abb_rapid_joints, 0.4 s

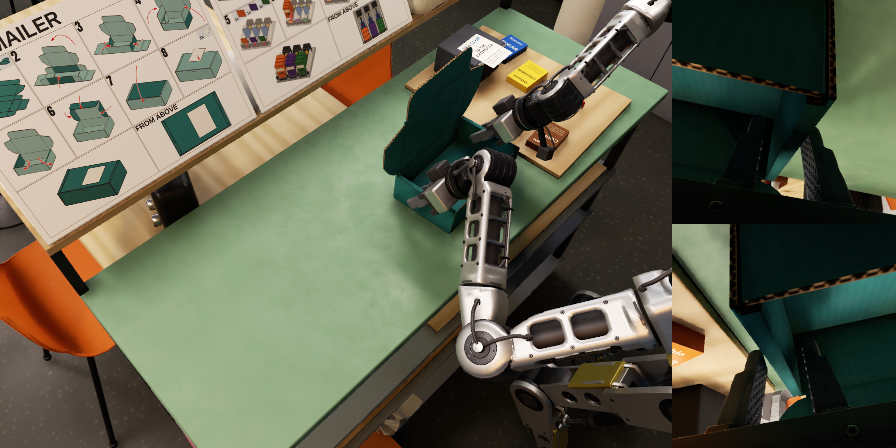R joints 101 22 -116 107 53 -67 100, 515 -63 53, 61 -1 -79, 2 100 0, 30. L joints 45 36 -48 113 31 -91 51, 514 160 49, 58 -1 -81, 2 100 0, 30. Torso joints 384. Base. Camera 183 797 925, 38 -44 -81, -76 -65 0
T_ROB_R: MoveAbsJ [101.2,22.2,-116.2,106.8,53.2,-66.8,99.7], vmax, fine, tool0;
T_ROB_R: g_MoveTo 30.0;
T_ROB_L: MoveAbsJ [44.9,35.6,-48.3,113.3,30.6,-91.0,50.9], vmax, fine, tool0;
T_ROB_L: g_MoveTo 30.0;
Set_torso [384.2];
Set_base [0.0,0.0,0.0];

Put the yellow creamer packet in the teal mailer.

T_ROB_R: MoveAbsJ [108.9,33.2,-115.4,111.2,63.1,-65.5,88.6], vmax, fine, tool0;
T_ROB_L: MoveAbsJ [55.0,37.8,-40.8,112.5,51.7,-103.6,42.8], vmax, fine, tool0;
